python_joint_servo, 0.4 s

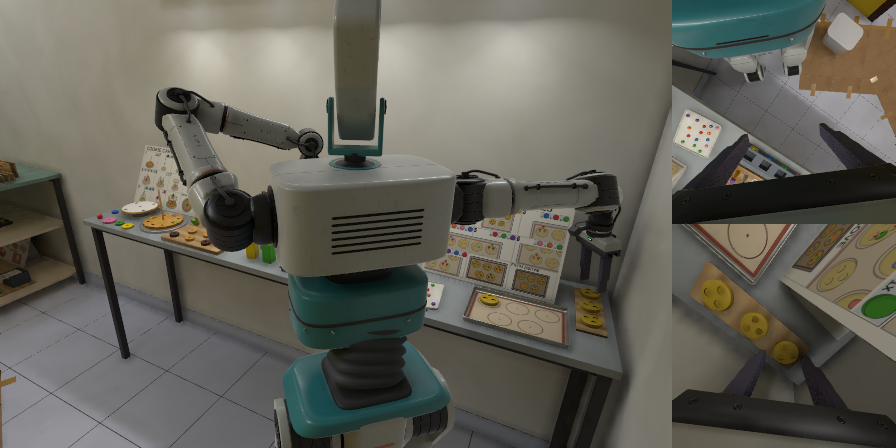R joints 80 100 -108 54 101 -64 54, 171 -817 58, -3 -15 -99, 98 -19 0, 66. L joints 125 20 -104 122 -62 73 -87, 300 41 244, 0 0 -100, 0 100 0, 128. Torso joints 391. Base. Camera -664 246 688, 89 -25 -38, -27 -96 1
right.servo_j([1.395, 1.749, -1.883, 0.936, 1.770, -1.116, 0.935])
right.gripper.move(0.066)
left.servo_j([2.179, 0.356, -1.822, 2.124, -1.082, 1.275, -1.520])
left.gripper.move(0.128)
torso.move(0.391)
base.move(0.000, 0.000, 0.000)

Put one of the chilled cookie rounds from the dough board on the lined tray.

right.servo_j([1.382, 1.706, -1.959, 0.888, 1.848, -1.060, 0.911])
